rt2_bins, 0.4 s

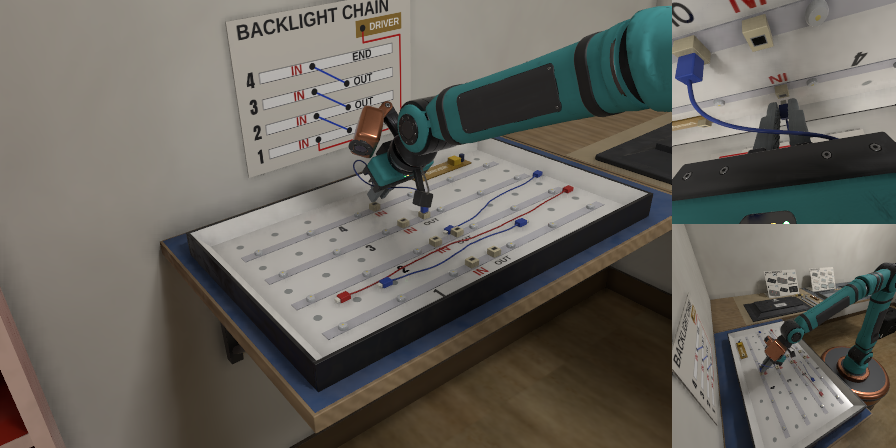R 772 -341 60, 59 -26 -77, 40 91 0, 12. Camera 276 534 554, 49 -72 -48, -84 -53 -7

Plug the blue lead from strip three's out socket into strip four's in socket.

0 127 128 124 130 127 128 255
